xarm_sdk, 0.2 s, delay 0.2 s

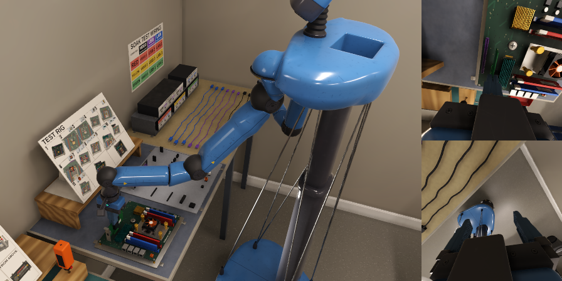R 356 -415 95, 1 1 -100, -29 -96 -1, 94. L 466 606 85, 1 0 -100, -97 -25 -1, 0. Base. Camera -344 1247 1178, 42 -70 -58, -83 -55 5
right.set_servo_cartesian([356.4, -414.9, 94.5, -179.5, -0.2, -17.0])
right.set_gripper_position(850)
left.set_servo_cartesian([466.5, 605.6, 85.3, -179.6, 0.0, -75.6])
left.set_gripper_position(3)
base.move(0.0, 0.0, 0.0)

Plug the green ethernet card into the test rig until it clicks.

right.set_servo_cartesian([359.7, -411.2, 95.4, -179.8, -0.1, -17.0])
left.set_servo_cartesian([466.1, 605.6, 75.1, -180.2, -0.2, -75.6])
left.set_gripper_position(0)
base.move(0.1, 0.0, 0.0)
